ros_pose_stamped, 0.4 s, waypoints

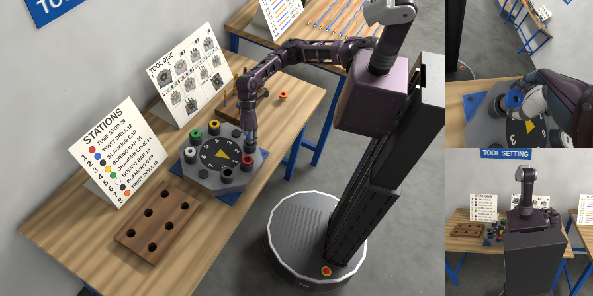R 394 38 927, 0 0 -100, -43 90 0, 34, tips 13 14 105, 20 60 106, 6 61 105, -8 36 47, -18 35 43. Base. Camera 220 920 1997, 19 -58 -79, -95 -32 1
pose: {position: {x: 0.3938, y: 0.0384, z: 0.9271}, orientation: {x: 0.219, y: -0.976, z: 0.000, w: 0.000}}
gripper: {position: 0.0341}
thumb: {thumb_x: 0.0127, thumb_y: 0.0139, thumb_z: 0.1047}
index: {index_x: 0.0203, index_y: 0.0604, index_z: 0.1055}
middle: {middle_x: 0.0057, middle_y: 0.0608, middle_z: 0.1055}
ring: {ring_x: -0.0085, ring_y: 0.0357, ring_z: 0.0469}
little: {little_x: -0.0182, little_y: 0.0347, little_z: 0.0426}
base: {forward: 0.0000, left: 0.0000, turn_left: 0.000}

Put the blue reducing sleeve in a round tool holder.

pose: {position: {x: 0.3937, y: 0.0377, z: 0.9172}, orientation: {x: 0.219, y: -0.976, z: 0.000, w: 0.000}}
gripper: {position: 0.0193}
thumb: {thumb_x: 0.0149, thumb_y: 0.0421, thumb_z: 0.0966}
index: {index_x: 0.0181, index_y: 0.0466, index_z: 0.1023}
middle: {middle_x: 0.0051, middle_y: 0.0457, middle_z: 0.1003}
ring: {ring_x: -0.0090, ring_y: 0.0362, ring_z: 0.0463}
little: {little_x: -0.0180, little_y: 0.0348, little_z: 0.0426}
